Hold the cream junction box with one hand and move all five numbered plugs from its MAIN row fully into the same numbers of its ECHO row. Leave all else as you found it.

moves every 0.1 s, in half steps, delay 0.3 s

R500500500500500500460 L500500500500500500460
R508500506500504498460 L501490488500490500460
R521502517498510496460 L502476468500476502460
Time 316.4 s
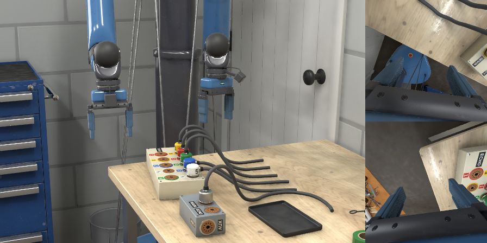C516 R451627661504599485597500524094e435584747 L527627705499600491424494436094e530588788

R531504524495528490460 L501466452498450506500
R535506524491550481460 L499462444495418510500
R533504524491564474460 L497466446493402512460
R531502522492566470460 L495474450491398514470
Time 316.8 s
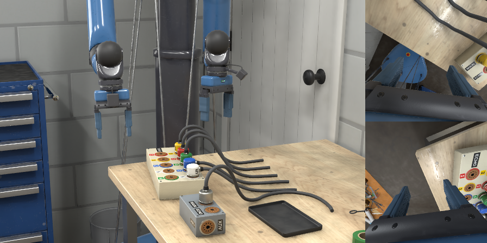C516 R454627663505599484598498517065e435584749 L527623700500600490433492426088e530590784

R527502517494566468460 L491482451493396516500
R527502515496564466500 L488486453493396518500
R525502513496564464500 L486490455495396520500
R525502513498562462500 L486494457497396522500
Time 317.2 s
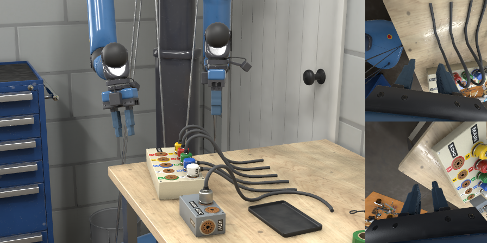C516 R462628668516594471591475466012e434590761 L526616687499599484511484402037e530594768

R525500513500562460500 L484494459499396522500
R525500513502560458500 L482496459501396522500
R523500513504558456500 L482498461501398522500
R523500511504558454500 L480498463501398522500
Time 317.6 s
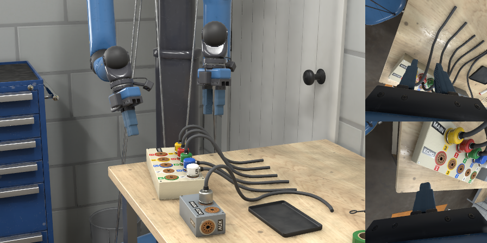C516 R467628671525588460554453430000e433593771 L523615678498598480580489441037e529595760

R526498509507556452500 L478498463503398522500
R527498511509554450500 L476498463503396522500
R528498509509552450500 L472500462503396522500
R528498509509550448500 L468500464505396522500
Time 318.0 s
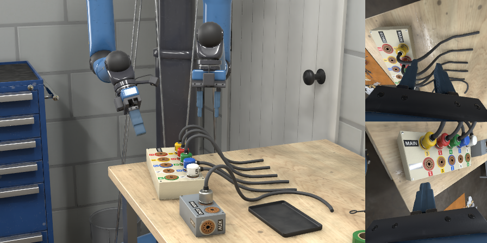C516 R473628674534579450501446416000e431594779 L518614669498598480599505514037e529595750

R530498508511550447500 L462500468505398522500
R534498506513548445500 L458502470507398520500
R536498504513542447500 L453504471507404520500
R534498504513534453500 L453502473507414516500
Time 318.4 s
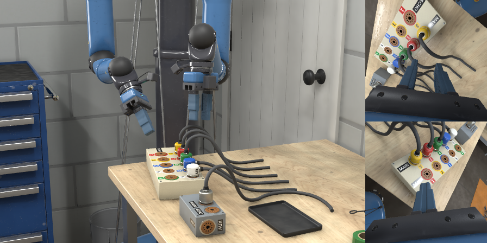C516 R479628676542568440450462422000e429595786 L511615661497598481558517580037e527594742

R530498504510526460500 L457502478507430512500
R524498503508518470500 L465502484506450508500
R514498503505512482500 L478500491502472506500
L492498496500488504500
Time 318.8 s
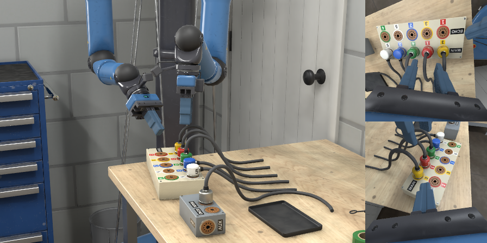C516 R486627676548558434422493437000e428595789 L501615655496599485496515599037e523592733

R502500502 L498500500
hold
hold
R502504496 L502508500502512496500
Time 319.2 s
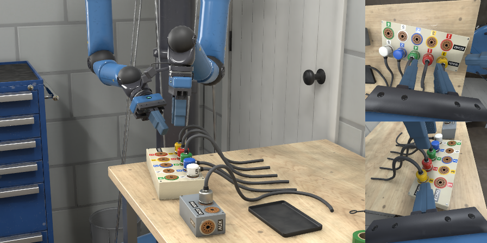C516 R488627677549556433419500442000e428595790 L498616654495599485482514597037e522592731

R504512492 L506520502506530494500
R509522490 L508530502508550492500
R511528489 L510534503511564491500
R509530490500498500500 L512534505513566491500
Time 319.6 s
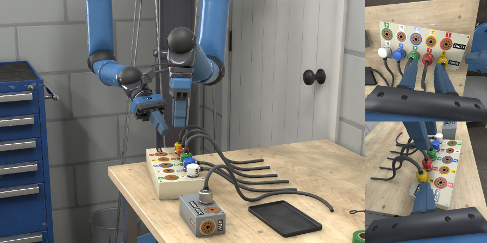C516 R489629676549556433419500441000e428595789 L499618654496599488493512599037e522592731

R502528494 L510532505512560493500
R500522498 L506530504508544496500
R500516500 L504526502504524498500
R500510502 L502522500
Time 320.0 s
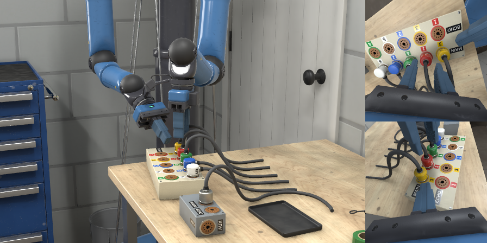C516 R491635674549556433420500441000e429595786 L501625655499600498539502592037e522591729

R500504502 L502516494500502500500
L502510494
hold
hold
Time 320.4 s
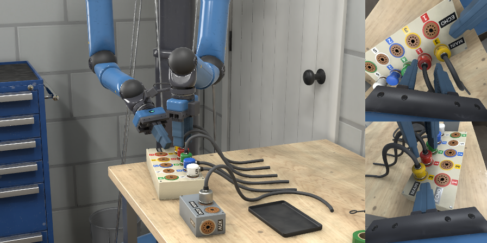C516 R491637674549555433420500441000e429595786 L502631655500600500550500587037e522591729

hold
R500506500
R500510500
R500516502
R498522502
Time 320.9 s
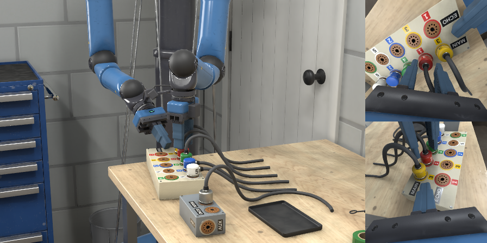C516 R491637674549555433420500441000e430595786 L502631654500600500549500587037e522591729

R498528502
R498536504
R498540506
R498544506
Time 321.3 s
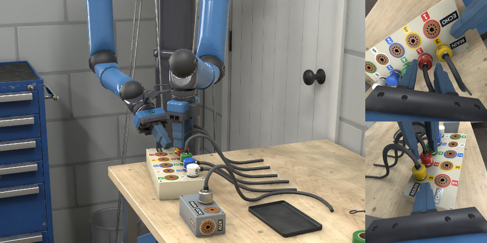C516 R491637673550553432419500441000e430595785 L502631655500600500549500587037e522591729

R498546506
hold
hold
L500504492
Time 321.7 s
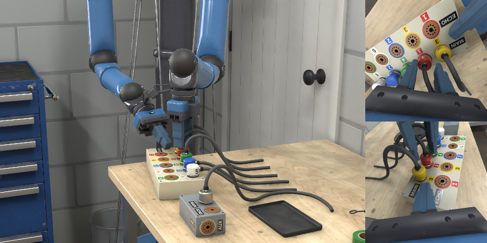C516 R491637673550551430419499441000e430595785 L502631655500600500549500587037e522591729

R496550508 L501508490
L500514492
L500520494
L500528494
R497552510 L500532494
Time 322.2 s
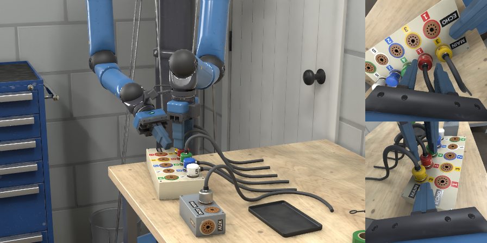C516 R491637673551550430419499441000e430595785 L502632654500600500549500587037e522591729

L500528494
R495552510 L500522496
hold
hold
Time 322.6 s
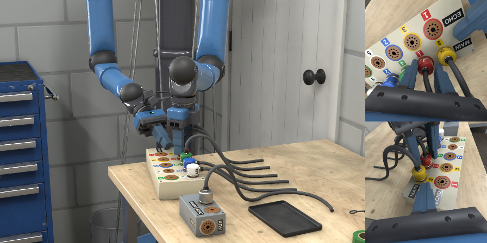C516 R491637673551550430419499441000e430595785 L502637654500600500549500587037e523591730

hold
L500504494
L500504494500500500478
hold
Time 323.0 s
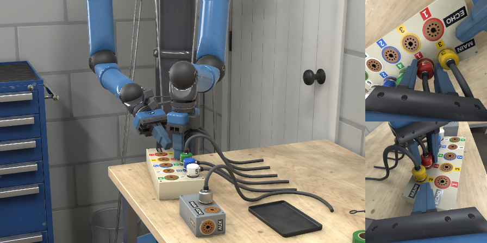C516 R491637673551550430419499441000e430595785 L502639654500600500549500587037e523592730

hold
hold
hold
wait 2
L500498496496500504500
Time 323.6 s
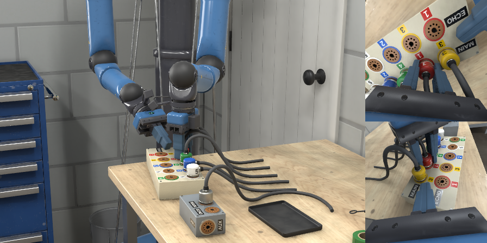C516 R491637673551550430419499441000e430595785 L502639654500600499550501587030e523592730

L500494496492500506500
L500490496504500498500
L500488496517500491500
L500488496504500498500
L500486498486500507500
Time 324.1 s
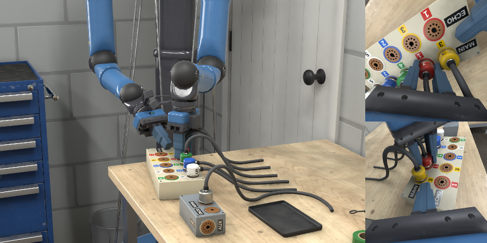C516 R491637672551550430419499441000e430595785 L502639654499600498550502587030e523592731

L500486496496500502500
L500486496517500491500
L500484496506500498500
L500484498486500507500
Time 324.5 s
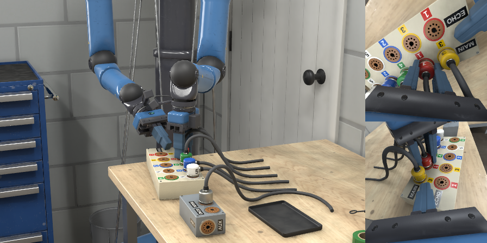C516 R491637672551550430419499441000e430595785 L502639654499600498550502587030e523592731

L500482498496500502500
L500482496515500491500
L500482496504500498500
L500480496485500509500
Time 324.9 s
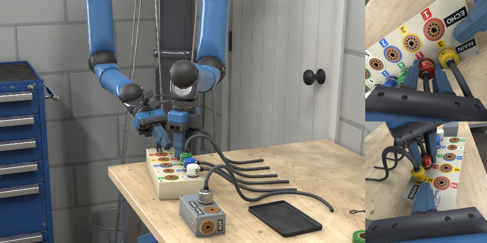C516 R491637672551550430419499441000e430595785 L502638654499600498550502587030e523592731

L502488498490500505500
L502502498506500496500
L500504492510500495500
hold
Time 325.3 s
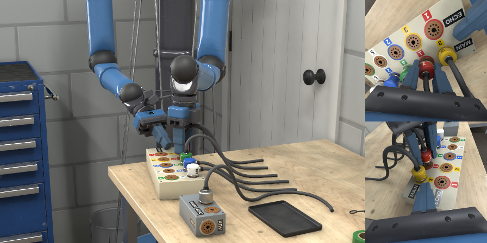C516 R491637673551550430419499441000e430595785 L502634655498600496549505587030e523592732

hold
hold
L500502496
hold
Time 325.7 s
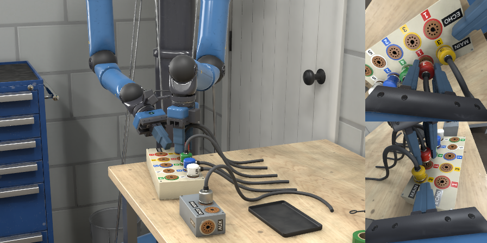C516 R491637672551550430419499441000e430595785 L502635654500600500549500587030e522591729

L500506492
L501508490
hold
hold
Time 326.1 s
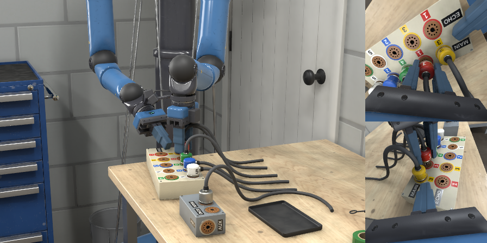C516 R491637673551550430419499441000e430595785 L502635654500600500549500587030e522591729

hold
L500492494
L500476494
L500454494498500502500
L500436494492498502500
